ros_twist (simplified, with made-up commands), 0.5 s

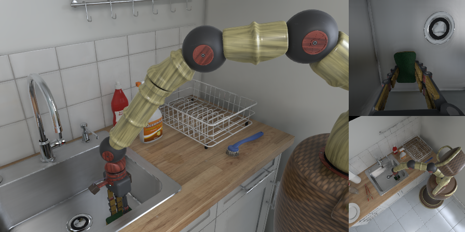R 572 413 779, -2 0 -100, 100 0 -2, 46. Camera -70 754 1539, 65 -60 -46, -68 -74 0

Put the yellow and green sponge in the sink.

twist: {linear: {x: 0.001, y: 0.003, z: -0.005}, angular: {x: 0.00, y: 0.00, z: 0.00}}
gripper: {position: 0.044}
